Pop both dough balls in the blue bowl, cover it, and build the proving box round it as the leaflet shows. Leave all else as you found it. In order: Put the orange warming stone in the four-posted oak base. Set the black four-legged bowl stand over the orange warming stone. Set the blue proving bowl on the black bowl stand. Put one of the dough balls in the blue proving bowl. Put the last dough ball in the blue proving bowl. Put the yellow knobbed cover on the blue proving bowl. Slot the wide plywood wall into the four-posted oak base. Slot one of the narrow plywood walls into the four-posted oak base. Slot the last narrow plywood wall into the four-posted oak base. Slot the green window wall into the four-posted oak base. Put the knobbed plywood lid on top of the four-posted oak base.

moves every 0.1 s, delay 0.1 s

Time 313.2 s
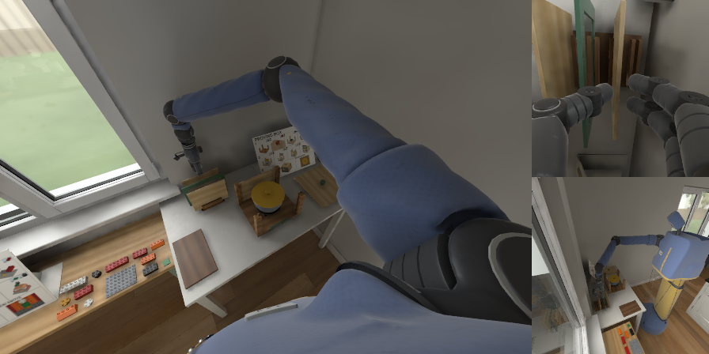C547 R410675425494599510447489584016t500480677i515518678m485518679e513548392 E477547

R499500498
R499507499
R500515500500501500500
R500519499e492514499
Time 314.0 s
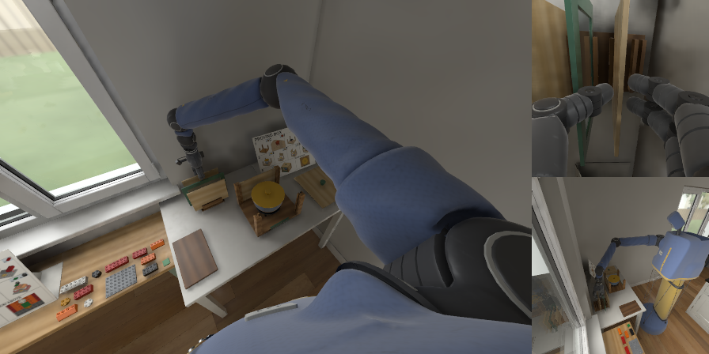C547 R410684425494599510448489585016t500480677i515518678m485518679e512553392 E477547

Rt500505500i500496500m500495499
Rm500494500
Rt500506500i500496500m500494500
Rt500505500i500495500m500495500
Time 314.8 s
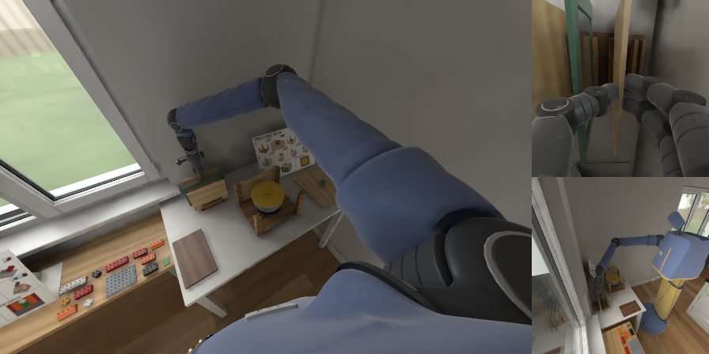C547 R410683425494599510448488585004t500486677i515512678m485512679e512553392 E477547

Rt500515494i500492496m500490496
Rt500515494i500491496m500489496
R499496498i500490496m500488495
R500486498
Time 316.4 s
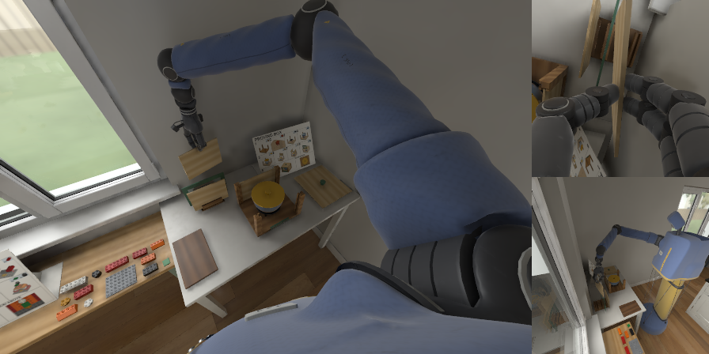C547 R426632424491599508425488565001t500489677i515512678m485512678e540518394 E477547

R542493494499481499500e539490500
R541495494499481499500e538492499
R540497495499481499500
R540497495500480499500
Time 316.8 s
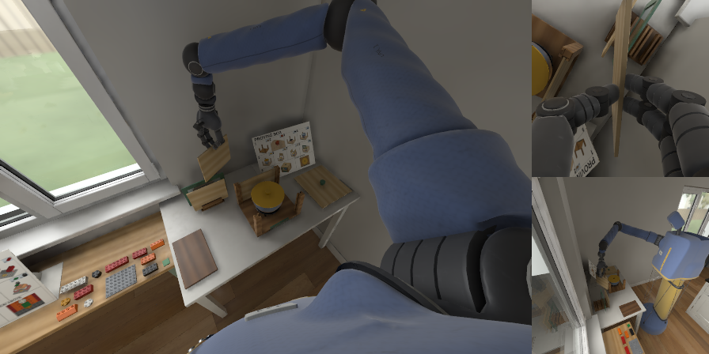C547 R444630422490599505410489541001t500489677i515512678m485511678e557514393 E477547

R540497495500481499500
R540497495500481499500
R540498495499481499500e533497495
R540499494499481499500e534495493
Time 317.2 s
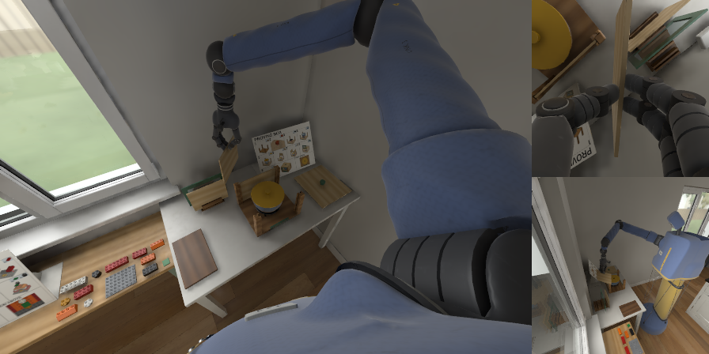C547 R462629420489599502401489513001t500489677i515512678m485511678e573512391 E477547

R540498495500481499500
R542499494500481499500
R543498494500481499500
R545498494500481499500e536498489
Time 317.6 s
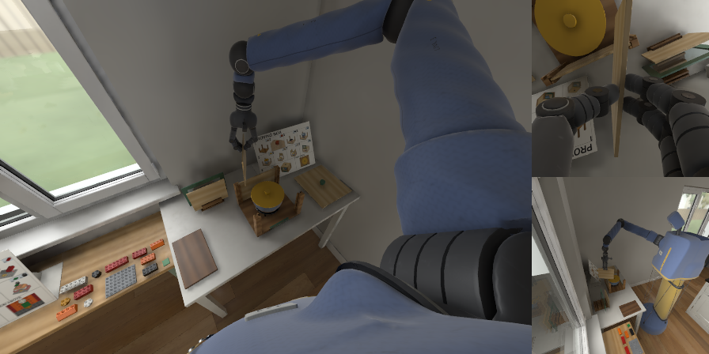C547 R480630419490599499402490485001t500489677i515512678m485511678e589510387 E477547

R548499494500481499500e537498487
R551499494500481499500e540500485
R554499493500483499500e543503483
R554499493500487499500e545503481
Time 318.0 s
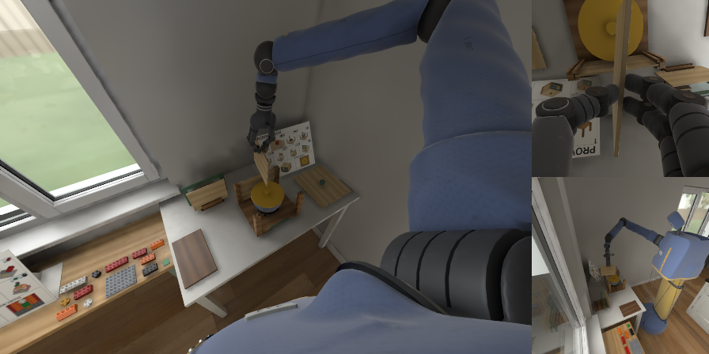C547 R504630416491600496411491456001t500489677i515512678m485511678e607510380 E477547

R554501493500492499500e544507480
R552504494e543511480
R547508494e537514482
R531513496e524513489
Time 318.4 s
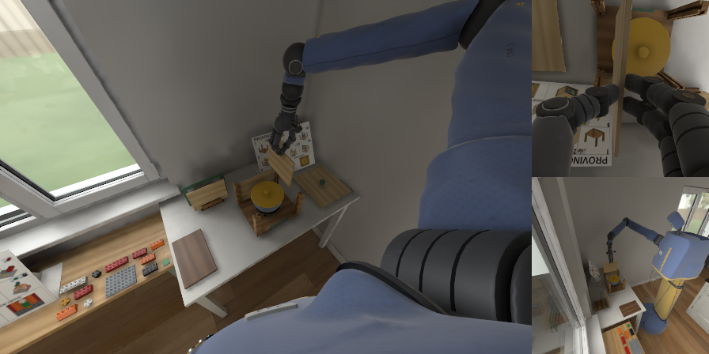C547 R524632415492600496414491449001t500489677i515512678m485511678e626514371 E477547

R515516497e510512497
R503511498e502507501
hold
hold
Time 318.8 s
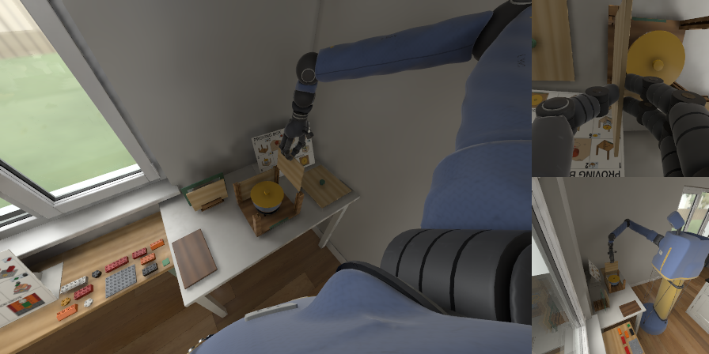C547 R530638414492600495414491449001t500489677i515512678m485511678e628516370 E477547

R500497498
hold
Rt500513494i500489495
R499499499500499500500
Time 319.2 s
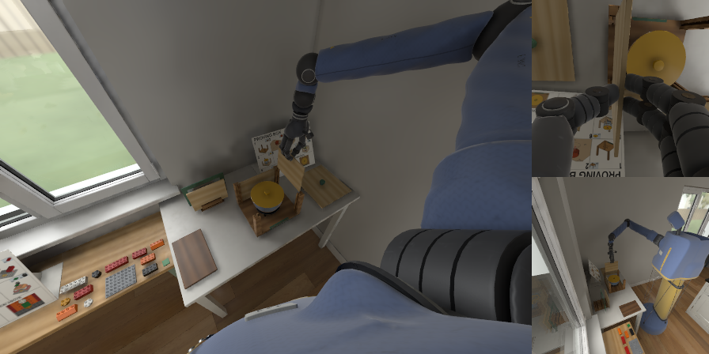C547 R530637414492600495414491449001t500488677i515512678m485511678e628516370 E477547

R499502500500498499500
R499503500
R499504499
R499504498
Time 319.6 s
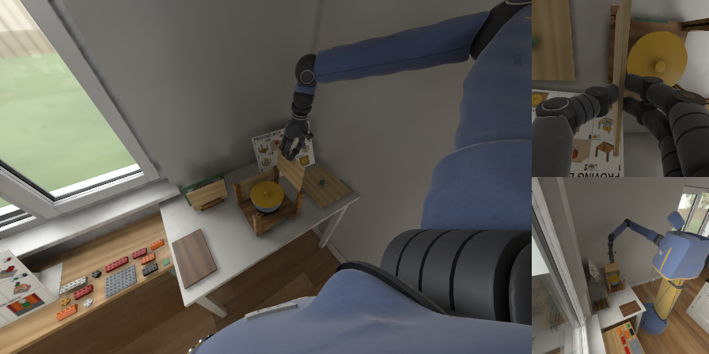C547 R531639414493600495415492448001t500488677i515512678m485511678e627517371 E477547

R500504498
R500503499
hold
hold
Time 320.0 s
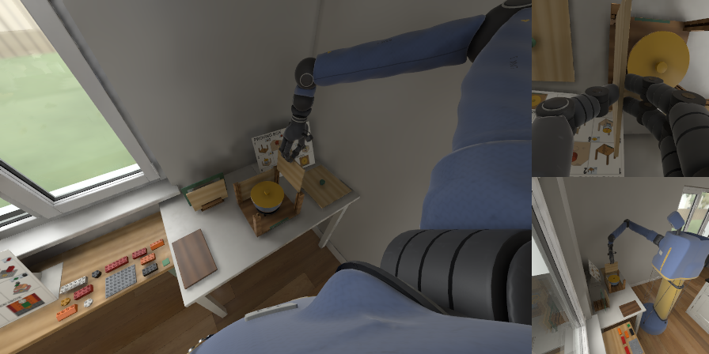C547 R531641414493600495415492448001t500488677i515512678m485511678e627518372 E477547

hold
R499509498e501512503
R499520498e502523505
R500531498
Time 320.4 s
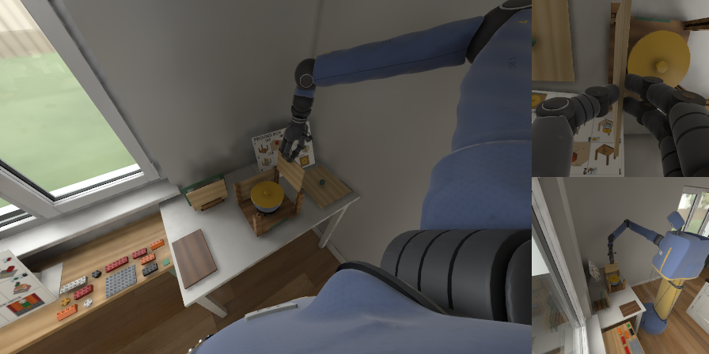C547 R531644415493600495415492448001t500488677i515512678m485511678e627522373 E477547

R499536499
R499538498
R499537498e499531506
R499537497501499500500e498532506
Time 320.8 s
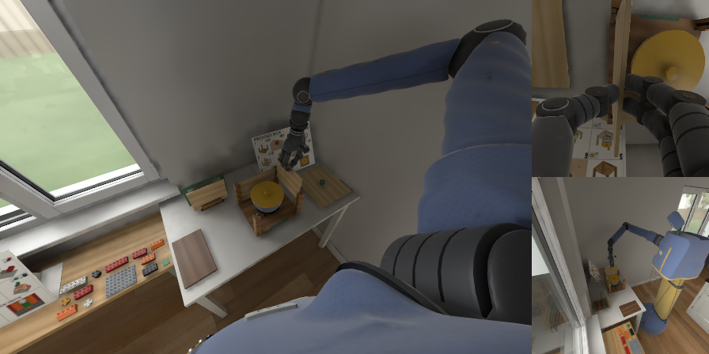C547 R530660414494600495415492448001t500488677i515512678m485511678e625532376 E477547

R500537498e495525506
R499532499
R499527498
R499519498
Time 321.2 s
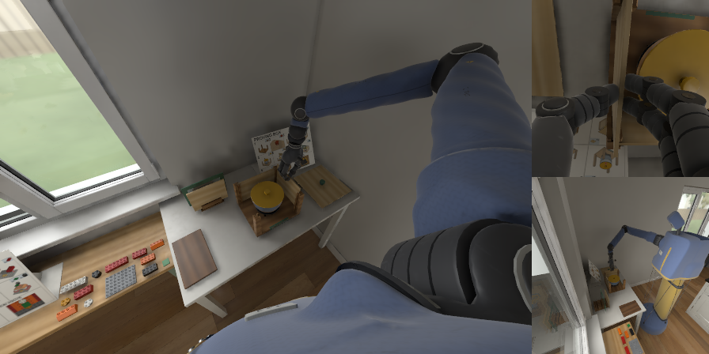C547 R530678414494600495415492447001t500488677i515512678m485511678e623541378 E477547

R500511498
R499504498
hold
hold
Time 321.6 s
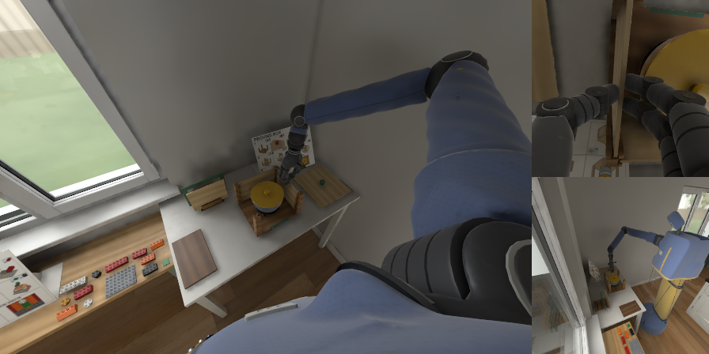C547 R530681414494600495415492447001t500488677i515512678m485511678e622542379 E477547

Rt500510496i500492497m500492497
Rt500503499i500497499m500497499
Rt500499500i500501500m500501500
Rt500498500i500502500m500502500
Rt500497500i500503500m500503500
R500498499t500497500i500504500m500504500
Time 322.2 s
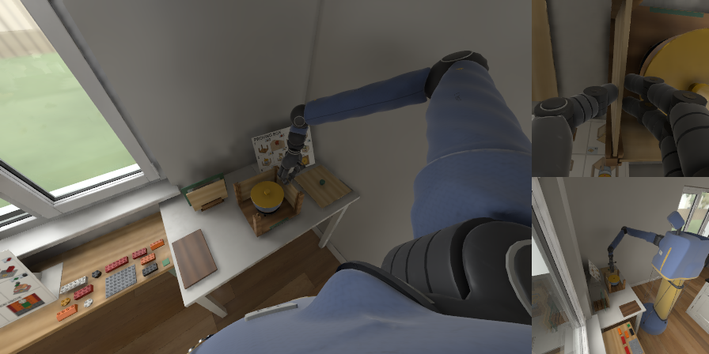C547 R530681414494600496416492447005t500485677i515513678m485513678e622542379 E477547

Rt500494499i500505500m500506500
hold
Rt500497500
Rm500501500
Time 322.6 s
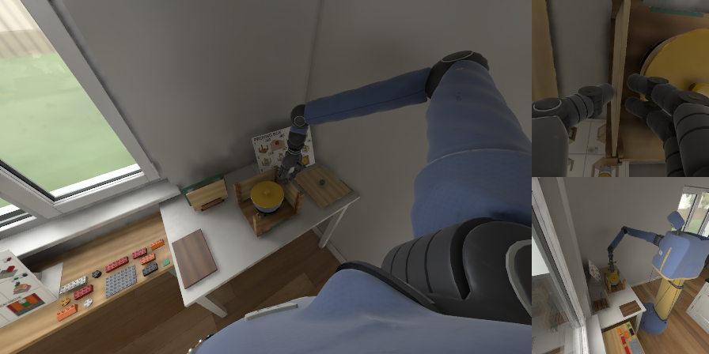C547 R530681414494600496416492447016t500480676i515518678m485518678e623542379 E477547

hold
R499498498
R499496498
R499486499
R497476499500499500500
R485472497501493500500e493486503
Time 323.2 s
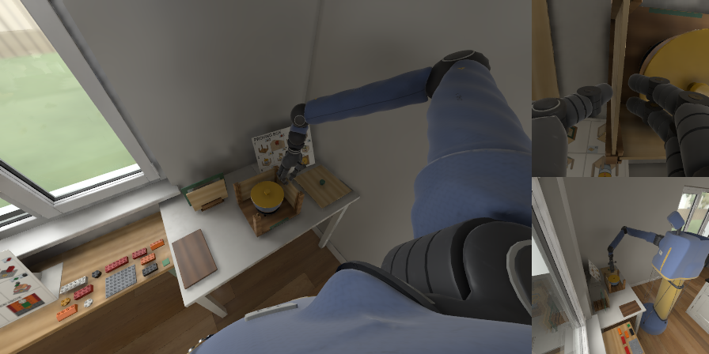C547 R530676414493600496416492447017t500479677i515519678m485519678e624540378 E477547

R471473495501487500500e483485509
R457481495502483501500e470488515
R450492494502481501500e464494518
R447497494502479502500e461495518
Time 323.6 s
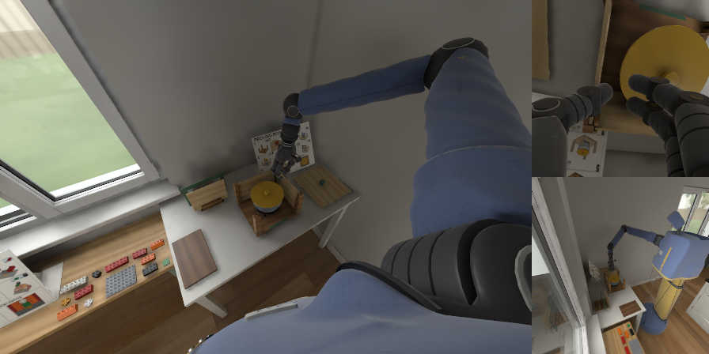C547 R517669413493600497428493431017t500479677i515519678m485519678e612535384 E477547

R447497494502477502500
R449497494502476503500
R448497493502475504500
R448499493502474504500e459499513
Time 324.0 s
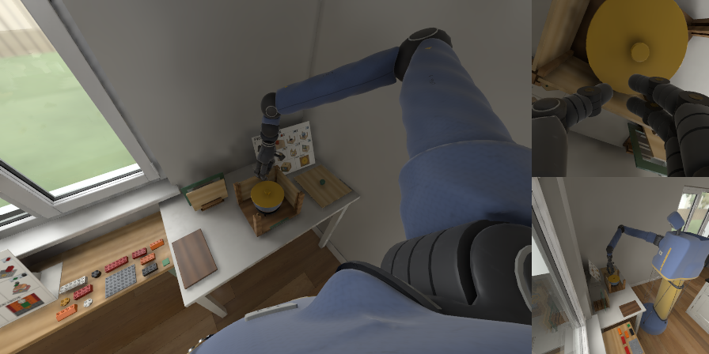C547 R492668410490599496460493408017t500479677i515519678m485519678e594533390 E477547

R448499494502474504500e456499512
R447498494502474504500e458498510
R447499494501475504500e456502509
R447498494501475504500e455500507
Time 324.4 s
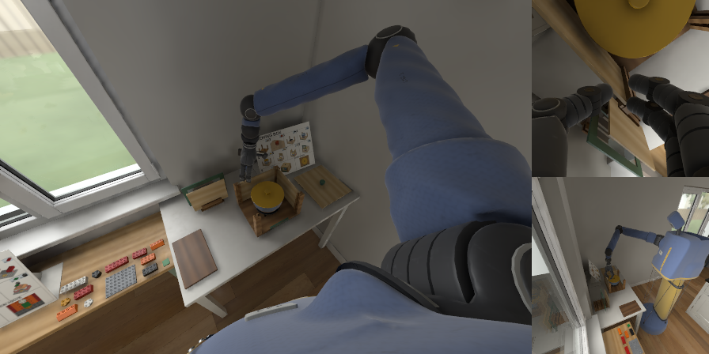C547 R472668409488599494494493400017t500479677i515519678m485519678e575532395 E477547

R448498494500476504500
R448498494500477504500
R448498495500478504500
R448500494500480503500e448501501
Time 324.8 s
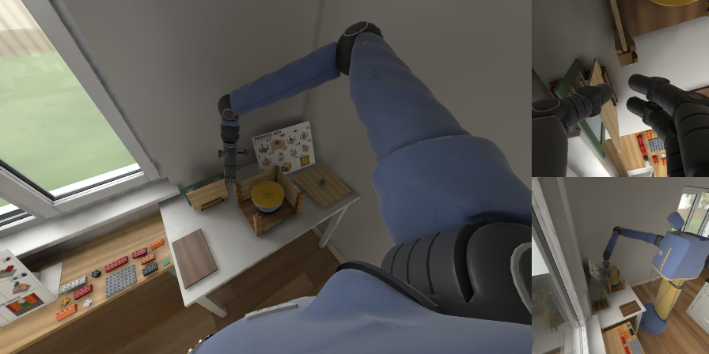C547 R450668407486598489529493405017t500479677i515519678m485519678e555531397 E477547

R448502494500482503500
R450505494500487502500
R456510495500491501500
R471513496
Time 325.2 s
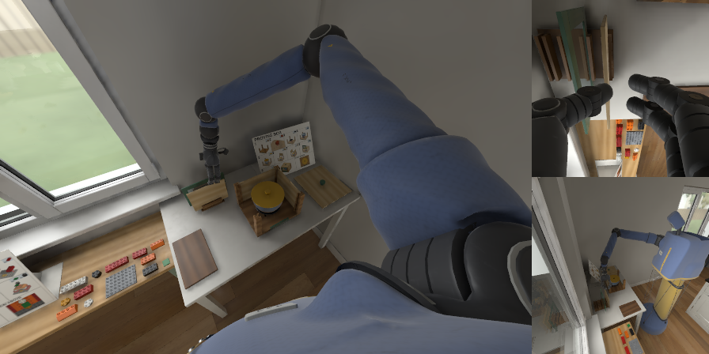C547 R429670405486598484551493414017t500479677i515519678m485519678e533534396 E477547

R487515497500499501500
R498510498
hold
R500499499
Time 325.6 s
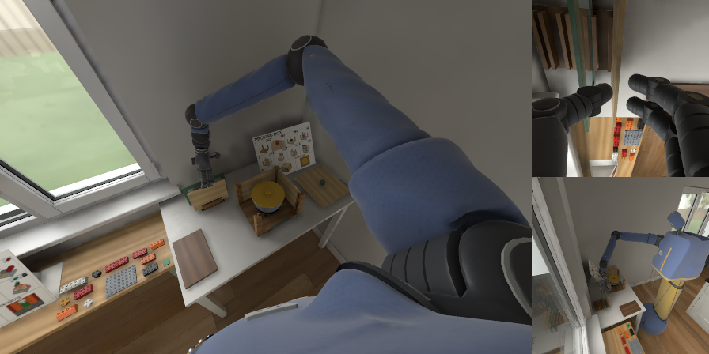C547 R424676404486598483553493416017t500479677i515519678m485519678e530537395 E477547

hold
hold
hold
R500499499
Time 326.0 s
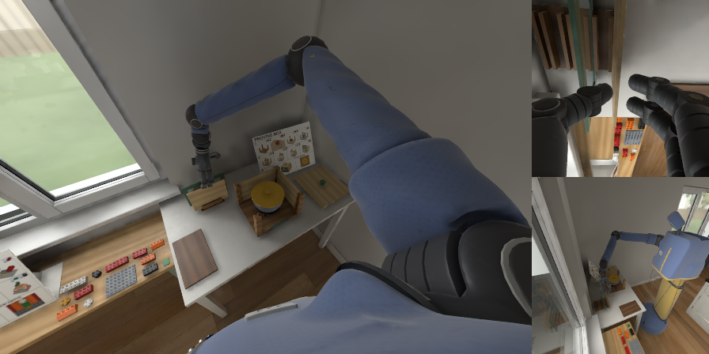C547 R423676404486598484553494416017t500479677i515519678m485519678e530538395 E477547

hold
R500499499
hold
hold
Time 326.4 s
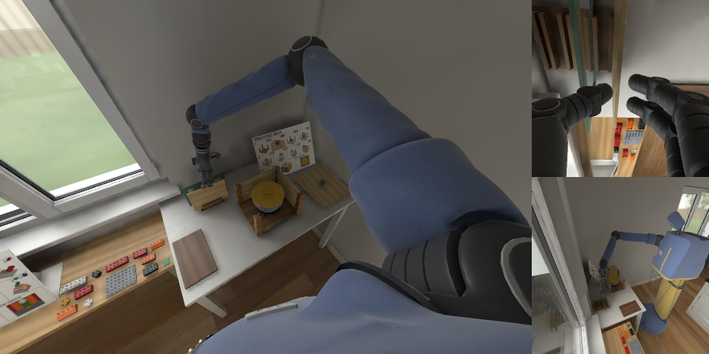C547 R423676404485598484553494416017t500479677i515519678m485519678e530538395 E477547

R500508499
R500516499
R500520499
R500517500e494511500
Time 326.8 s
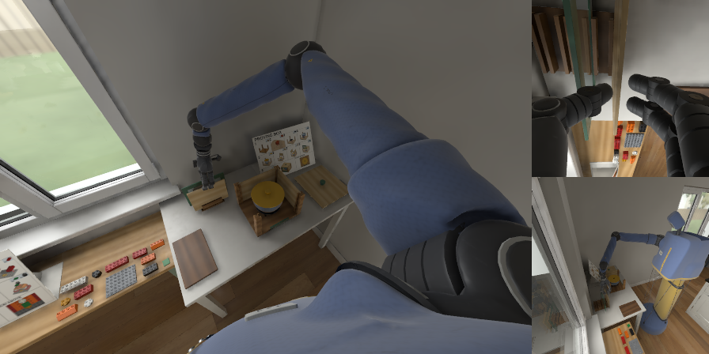C547 R424682405486598483553493416017t500479677i515519678m485519678e529542396 E477547

R500509499
hold
R500499498
hold
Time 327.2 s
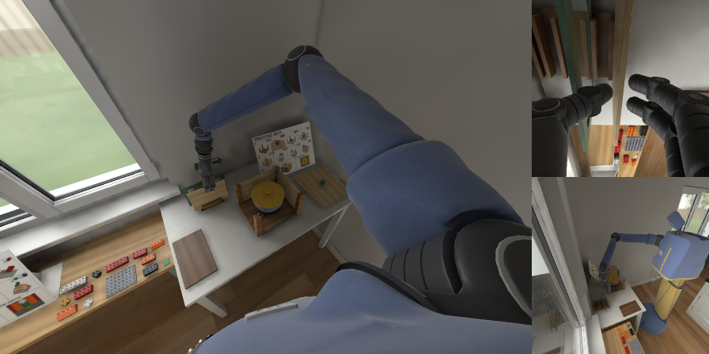C547 R424685405486598484553494416017t500479677i515519678m485519678e528543396 E477547

Rt500505500i500496500m500495500
Rt500506500i500495500m500494500
Rt500506500i500495500m500494500
Rt500506500i500495500m500494500
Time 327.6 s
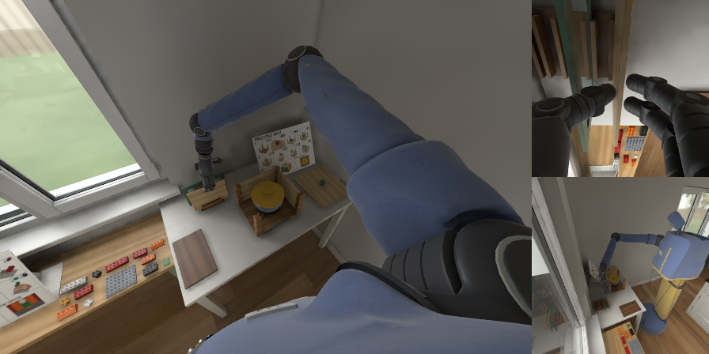C547 R424685405486598484553494416007t500485677i515514678m485514679e528543396 E477547

Rt500506500i500495500m500494500
Rt500501499i500495500m500499499
Rt500504498i500498499m500496498
Rt500510495i500495497m500492496
Rt500515494i500492496m500489496
Rt500515493i500490495m500488495
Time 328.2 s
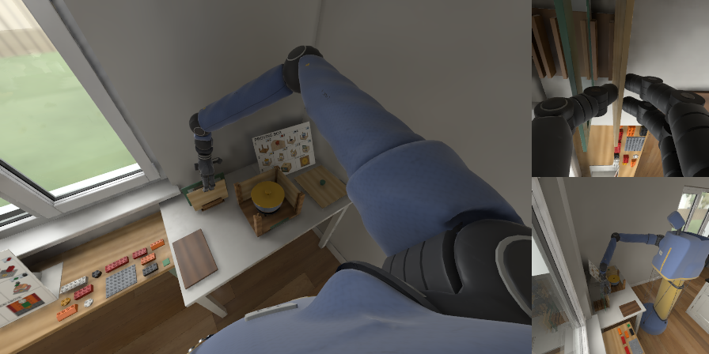C547 R424685405486598484553494416002t500487677i515512678m485511678e528543396 E477547

R499496498i500490496
R499486498
R500474498
R500460498
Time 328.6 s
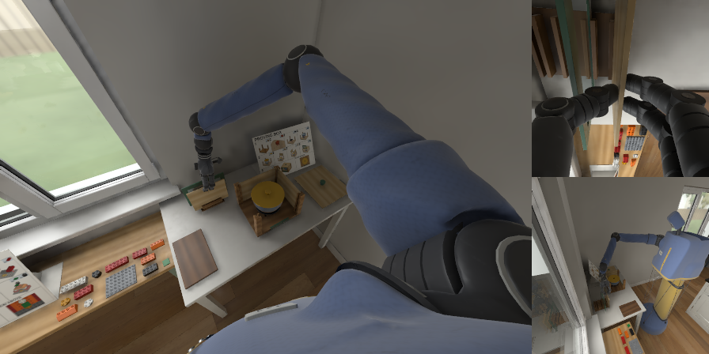C547 R424681404485598484553494416001t500488677i515511678m485511678e530540395 E477547

R500450498
R500445499e508469497
R500444498500499500500e508468496
R501444498e507468495
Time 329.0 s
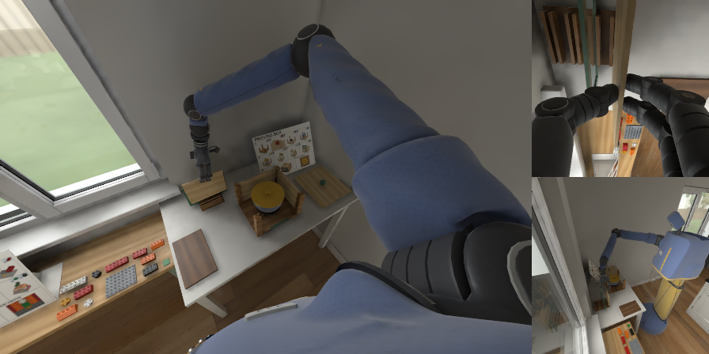C547 R424658405485598484554495416001t500488677i515511678m485511678e534526394 E477547

R503445497e509467494
R510449494500502499500
R517455491500505499500
R522468489499511500500
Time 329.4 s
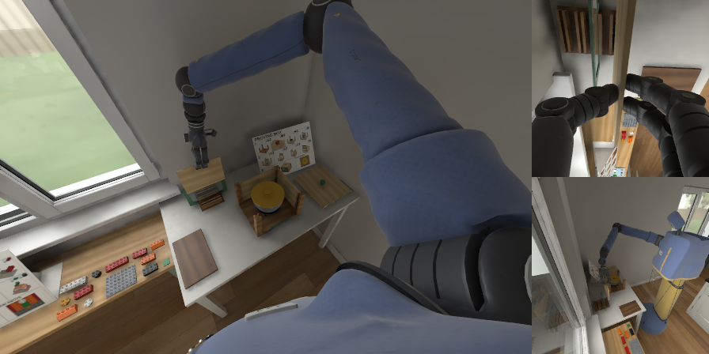C547 R427639403485598485552495415001t500488677i515511678m485511678e543512392 E477547

R523481488499516500500
R523490489499518499500
R521493490499518499500
R519496490499518500500e527504500
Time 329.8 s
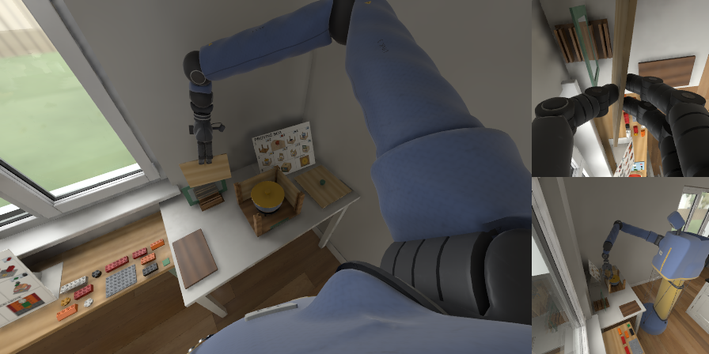C547 R437631399482598488531494405001t500488677i515511678m485511678e556512392 E477547

R518497489499519500500
R518497489499519500500
R519498490499518499500
R518499490499518499500
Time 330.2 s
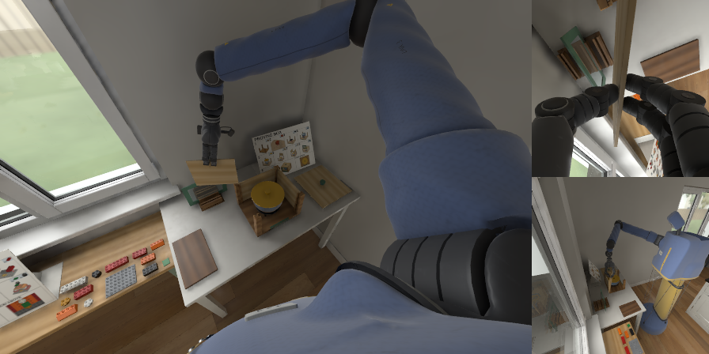C547 R445630396479597493503493400001t500488677i515511678m485511678e568514392 E477547

R517499490500518500500
R517499491500518500500e521503498
R517498491499519500500e519501497
R517498490499519500500
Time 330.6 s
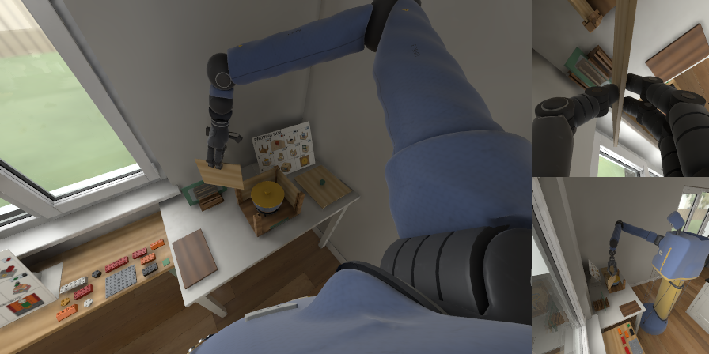C547 R453631392478597499472493404001t500488677i515511678m485511678e576515391 E477547

R517499490500518499500
R518499490500518499500
R518499490500519500500
R518499490499519500500
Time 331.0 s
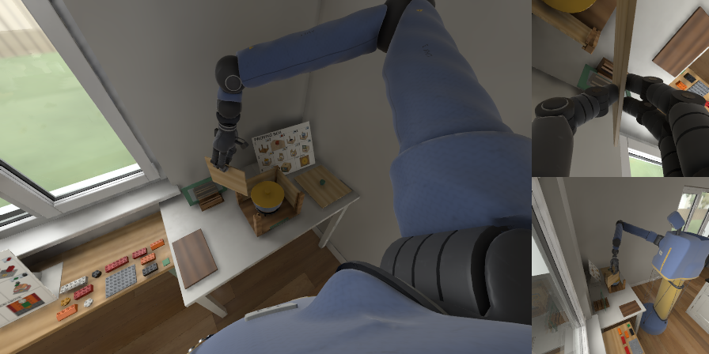C547 R461631389478598504450493414001t500488677i515511678m485511678e583516390 E477547

R519499490499518500500e516500496
R520499489500518500500
R521500488500518499500
R523505487499518499500
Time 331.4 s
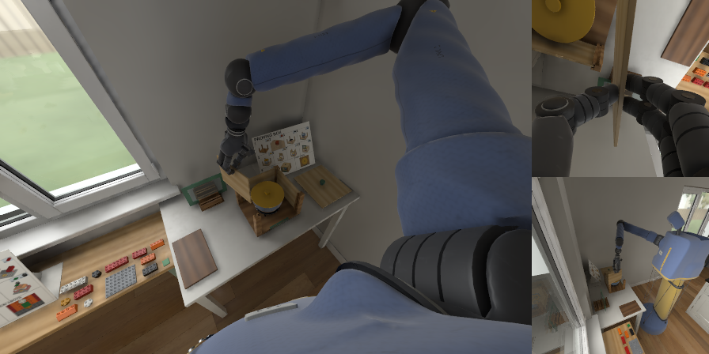C547 R469631385480597510428492431001t500488677i515511678m485511678e589516389 E477547

R522509488500516500500
R516514492500511500500
R507516495
R501511497500501499500
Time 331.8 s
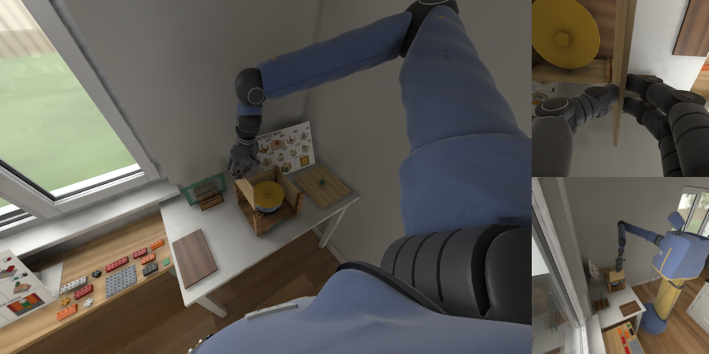C547 R477636382482597513416492447001t500488677i515511678m485511678e593520389 E477547

hold
R499498498500500500500
hold
hold
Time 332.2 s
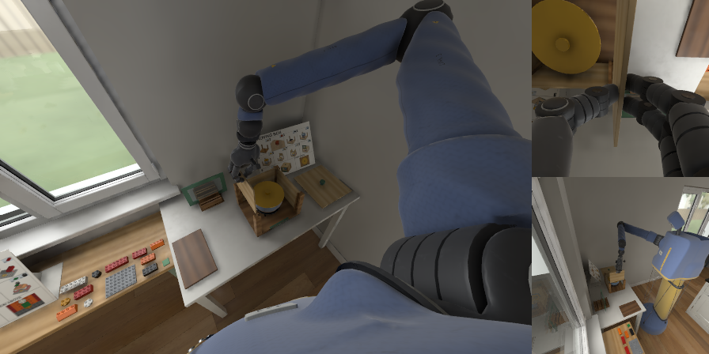C547 R478638382483598513415492447001t500488677i515511678m485511678e593521389 E477547

R500501498
R499503498501500501500
R499504498
R500504498501499501500e504504499
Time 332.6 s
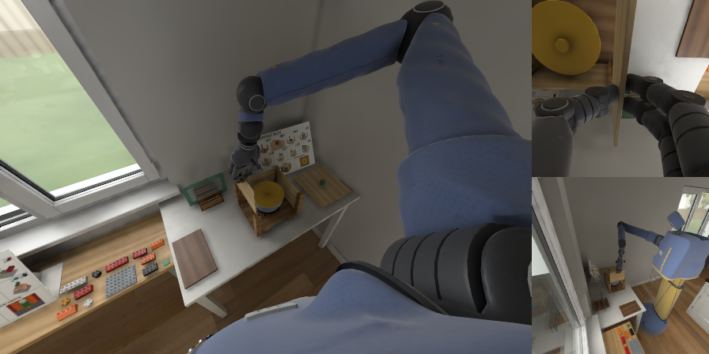C547 R478639382482597514415491447001t500488677i515511678m485511678e593522389 E477547

R500504498
R500504498501500500500
R500505499
R499503499
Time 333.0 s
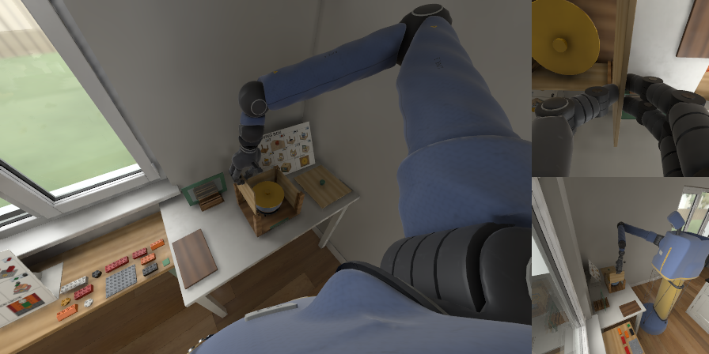C547 R478642382481597515416492447001t500488677i515511678m485511678e593523389 E477547

hold
hold
hold
hold
R499509498
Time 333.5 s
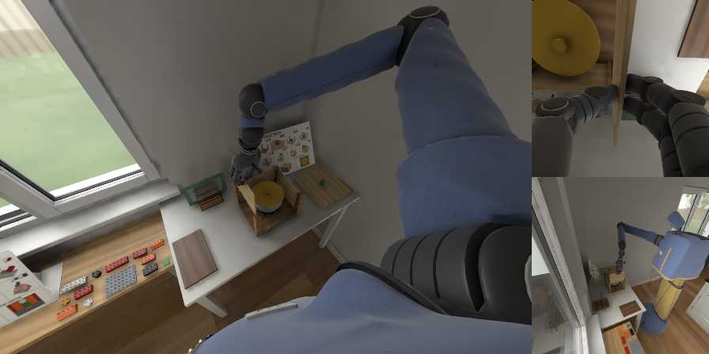C547 R478643382481597515416492447001t500488677i515511678m485511678e593523389 E477547

R499521498
R499531499e498520504
R499535499
R500538499500500500500
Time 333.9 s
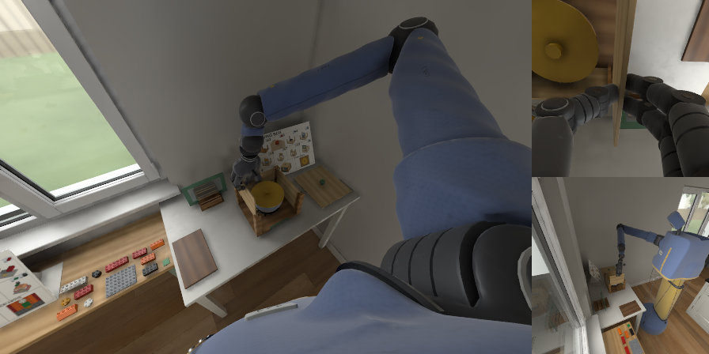C547 R477655382481597514416492447001t500488677i515511678m485511678e590530391 E477547

R500538499
R500538498e496527504
R499537498e497524503
R499533498t500513494i500489495m500489496
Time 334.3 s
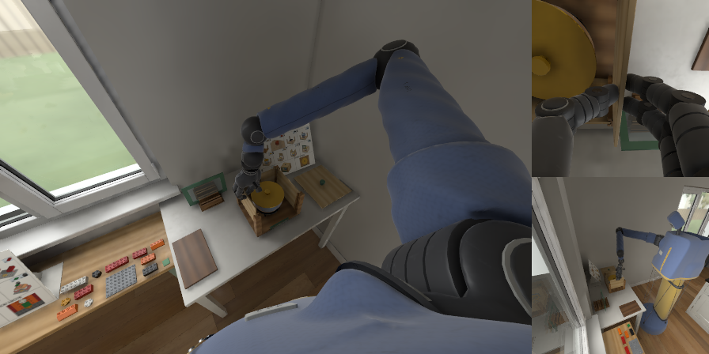C547 R478675382482597514416492447001t500488677i515511678m485511678e587542393 E477547

R500528498
R499518499
R500512498
R500505499
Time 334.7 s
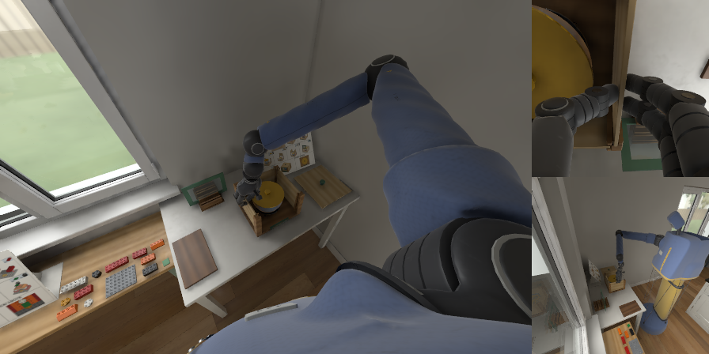C547 R478682382482597514416492447001t500488677i515511678m485511678e586549394 E477547

hold
R499500498
hold
Rt500510496i500492497m500492497
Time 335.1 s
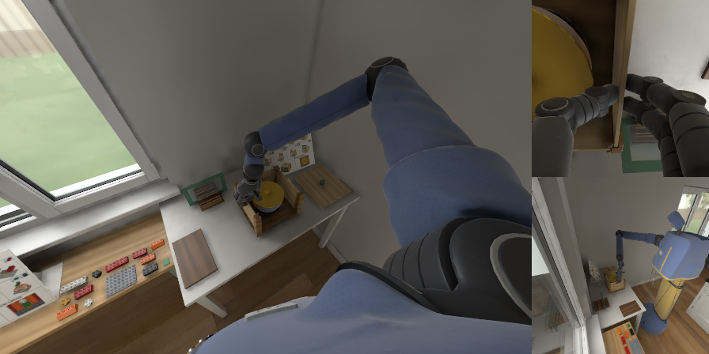C547 R478682382481597514416492447001t500488676i515511677m485511678e587549394 E477547

Rt500503499i500497499m500497499
Rt500499500i500501500m500501500
R499499499t500498500i500502500m500502500
R499496499t500497500i500503500m500503500
R500486498500499500500t500496500i500504500m500504500
R498476499500497500500t500494500i500505500m500506500e505483498
